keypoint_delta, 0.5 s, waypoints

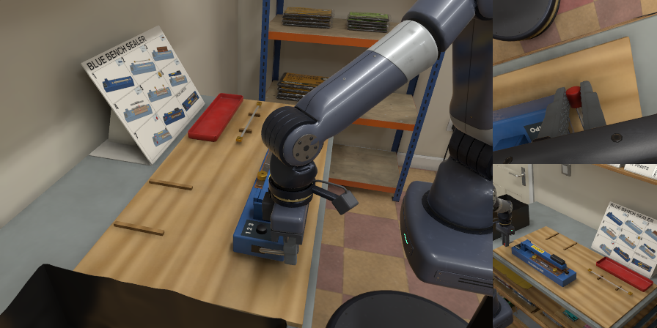R 87 469 452, 8 100 -2, -25 1 -97, 16. Base. Camera 1408, 1 54 84, 100 -2 0

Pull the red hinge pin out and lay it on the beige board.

R488554487506498491510498506 B500500500
